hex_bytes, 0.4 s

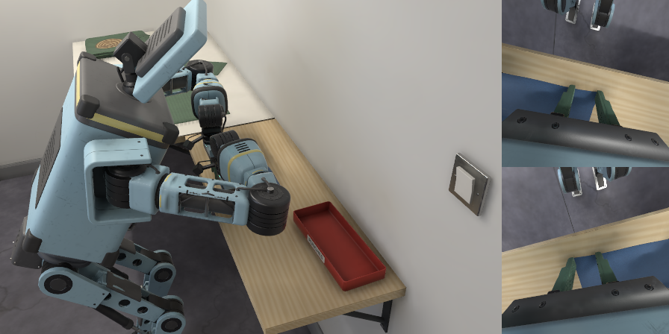R -104 918 1183, 0 100 -1, -27 1 96, 37. L -158 919 1361, 0 100 0, -30 0 95, 38. Base. Camera 936, -3 55 83, 100 5 0

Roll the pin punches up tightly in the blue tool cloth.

7FA80284F800800800A8C7FC802850800800800A6F800800800
